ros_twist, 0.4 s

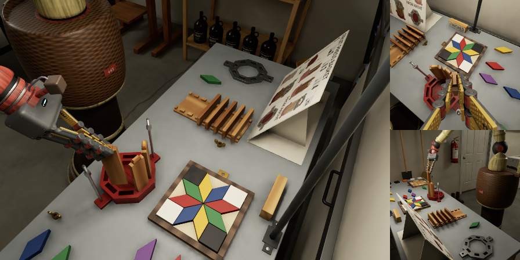R 557 -352 248, 46 35 -82, 60 -80 -1, 11. Base. Camera 908 -548 719, -33 57 -75, 84 53 3

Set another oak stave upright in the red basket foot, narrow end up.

twist: {linear: {x: 0.000, y: -0.002, z: -0.070}, angular: {x: 0.00, y: 0.00, z: 0.00}}
gripper: {position: 0.000}
cmd_vel: {linear: {x: 0.000, y: 0.000}, angular: {z: 0.000}}
